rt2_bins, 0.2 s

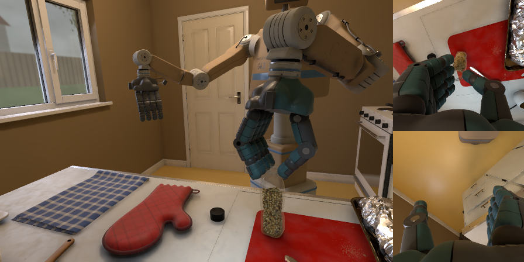R 662 -241 1107, 0 0 -100, 0 100 0, 156, tips 0 -96 181, 43 93 184, 14 93 184, -14 93 184, -43 93 184. L 563 557 1075, 9 -2 -100, -51 86 -7, 19, tips 0 23 179, 43 -21 183, 14 -21 183, -14 -21 183, -43 -21 183. Camera 889 921 1259, -38 -90 -22, -92 40 -5

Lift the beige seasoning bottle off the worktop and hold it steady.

0 128 128 128 128 128 128 0 128 128 128 128 128 128 128 128 128 128 128 128 128 128 128 128 127 129 128 128 128 248 128 128 128 128 128 128 128 128 128 128 128 128 128 128 128
